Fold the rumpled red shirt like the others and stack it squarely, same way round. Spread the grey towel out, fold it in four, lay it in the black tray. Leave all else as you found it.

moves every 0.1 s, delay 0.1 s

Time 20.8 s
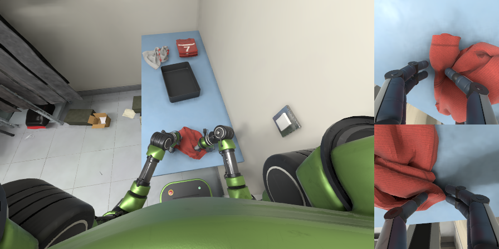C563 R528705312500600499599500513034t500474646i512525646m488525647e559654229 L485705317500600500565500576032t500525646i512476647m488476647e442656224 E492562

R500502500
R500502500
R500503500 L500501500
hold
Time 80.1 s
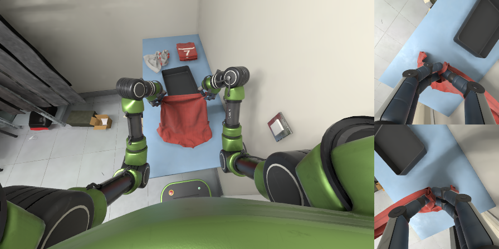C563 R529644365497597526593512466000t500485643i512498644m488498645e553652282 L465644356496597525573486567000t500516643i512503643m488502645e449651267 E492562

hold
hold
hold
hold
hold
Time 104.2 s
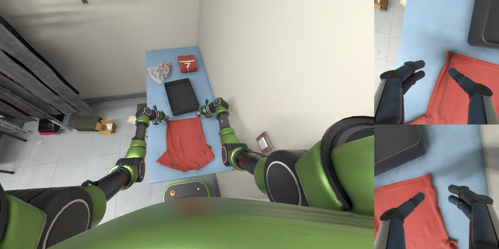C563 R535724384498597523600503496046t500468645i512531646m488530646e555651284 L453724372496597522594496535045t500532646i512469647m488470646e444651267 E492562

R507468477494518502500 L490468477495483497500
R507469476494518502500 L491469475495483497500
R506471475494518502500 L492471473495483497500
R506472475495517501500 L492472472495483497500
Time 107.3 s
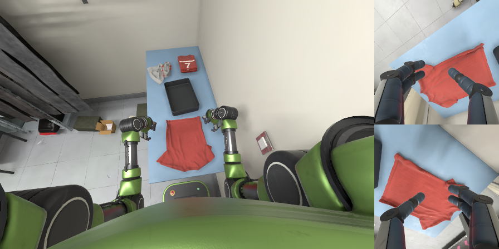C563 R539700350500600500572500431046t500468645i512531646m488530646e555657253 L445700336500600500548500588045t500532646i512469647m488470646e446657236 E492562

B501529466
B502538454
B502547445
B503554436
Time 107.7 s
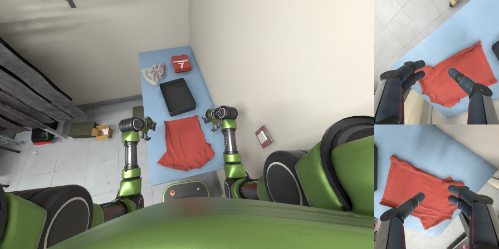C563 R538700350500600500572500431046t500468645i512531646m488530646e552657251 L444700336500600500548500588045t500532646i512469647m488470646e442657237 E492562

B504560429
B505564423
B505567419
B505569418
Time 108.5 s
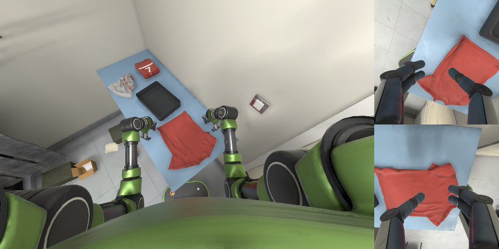C562 R540700351500600501572500431046t500468645i512531646m488530646e554657252 L446700337500600500548500588045t500532646i512469647m488470646e444657238 E492562

B503552437
B502545446
B501537456
B501528467
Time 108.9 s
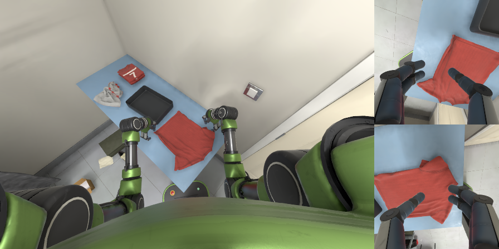C563 R540700351500600500572500431046t500468645i512531646m488530646e556657252 L446700337500600500548500588045t500532646i512469647m488470646e446657237 E492562

B500518479
hold
hold
hold
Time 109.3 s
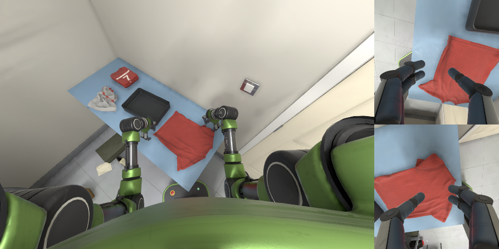C563 R540700351500600501572500431046t500468645i512531646m488530646e557657253 L446700337500600500548500588045t500532646i512469647m488470646e448657236 E492562

hold
hold
hold
hold
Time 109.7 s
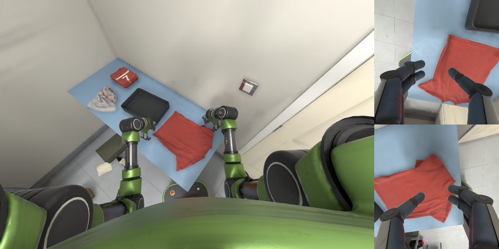C563 R539700350500600500572500431046t500468645i512531646m488530646e555657252 L445700336500600500548500588045t500532646i512469647m488470646e446657236 E492562

hold
hold
L501499499
hold
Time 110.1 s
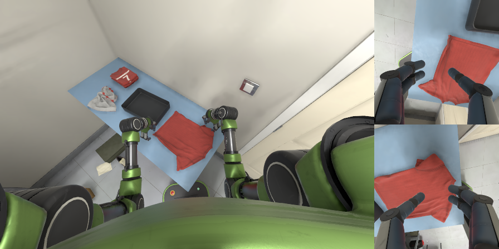C563 R539700350500600500572500431046t500468645i512531646m488530646e556657253 L445700336500600500548500588045t500532646i512469647m488470646e447657236 E492562

hold
hold
hold
B501505494
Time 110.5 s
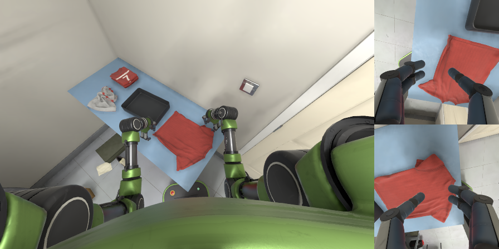C563 R539700350500600500572500431046t500468645i512531646m488530646e556657253 L445700336500600500548500588045t500532646i512469647m488470646e446657236 E492562

B502513484
B504524472
B506533461
B509542450
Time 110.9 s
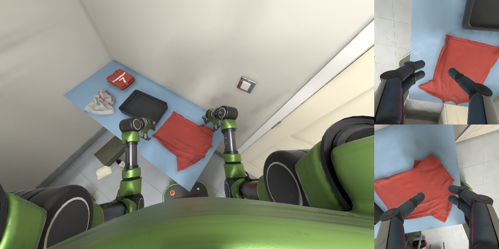C563 R538700350500600500572501431046t500468645i512531646m488530646e555657253 L444699336500600500548500588045t500532646i512469647m488470646e446657235 E492562

B511550440
B513557432
B514562426
B515565421
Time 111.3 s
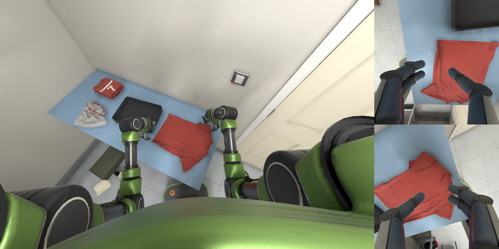C562 R539700351500600501572500431046t500468645i512531646m488530646e555657253 L445700337500600500548500588045t500532646i512469647m488470646e446657237 E492562

B516567418
B517568416
B517568417
B516566420
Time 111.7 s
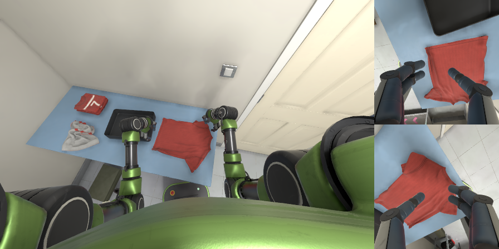C562 R539700351500600501572500431046t500468645i512531646m488530646e556657253 L445700337500600500548500588045t500532646i512469647m488470646e446657237 E492562

B515562425
B513557431
B511551438
B509544447
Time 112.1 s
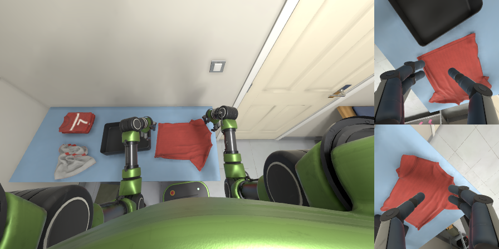C563 R540700351500600500572500431046t500468645i512531646m488530646e559657254 L446700337500600500548500588045t500532646i512469647m488470646e450657235 E492562

B507535457
B505526468
B503516480
hold
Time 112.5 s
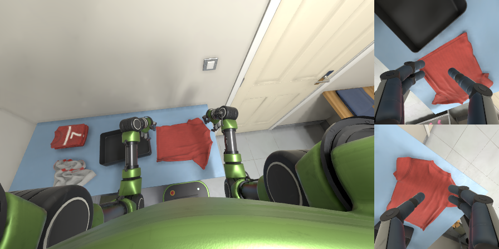C563 R540700350500600500572500431046t500468645i512531646m488530646e558657253 L446700336500600500548500588045t500532646i512469647m488470646e449657236 E492562

hold
hold
hold
hold
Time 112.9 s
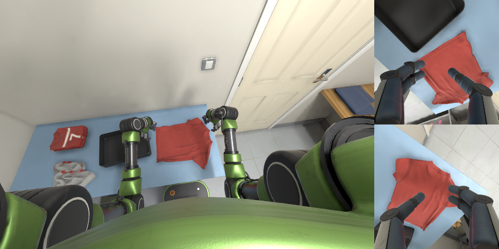C563 R539700350500600500572500431046t500468645i512531646m488530646e555657252 L445699336500600500548500588045t500532646i512469647m488470646e446657236 E492562

hold
hold
hold
hold
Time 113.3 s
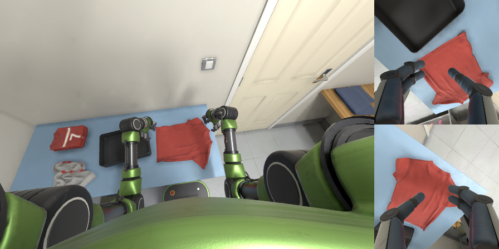C563 R540700350500600500572500431046t500468645i512531646m488530646e556657253 L445700336500600500548500588045t500532646i512469647m488470646e447657236 E492562

hold
R498500504500501500500 L501500503
R495501510500502500500 L500501509500499500500
R490502520500503500500 L500502516500498500500
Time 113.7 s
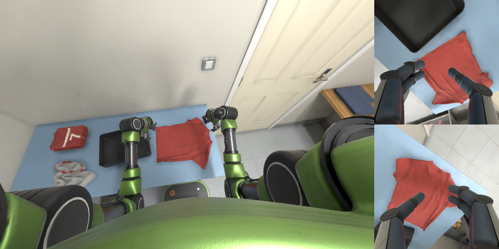C563 R539700352500600500572500430046t500468645i512531646m488530646e555657254 L445700338500600500548500588045t500532646i512469647m488470646e446657237 E492562

R487503528500504500500 L499503523500497500500
R484504536500506500500 L500504530500497500500
R481504543500507500500 L500504536500496500500
R479504547500508500500 L500504539501496500500
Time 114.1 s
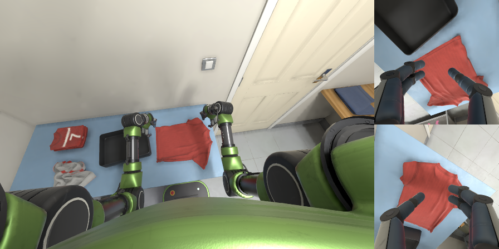C563 R535701360500600500568500427046t500468645i512531646m488530646e555657261 L445701345500600499545501589045t500532646i512469647m488470646e446657243 E492562

R478504549501508500500 L500504541501496500500
R477504549501508500500 L500505540501496500500
R478504548501508501500 L500505540501496500500
R480504543501507501500 L501504536501496500500
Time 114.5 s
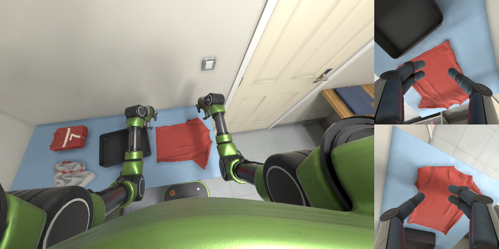C563 R528703376500600500562499421046t500468645i512531646m488530646e552654275 L445703358500600499541500591045t500532646i512469647m488470646e445655254 E492562

R483503537501506501500 L500503531501496500500
R486502529501505500500 L500502524
R490501521 L500502517500498500500
R494500512 L501500510
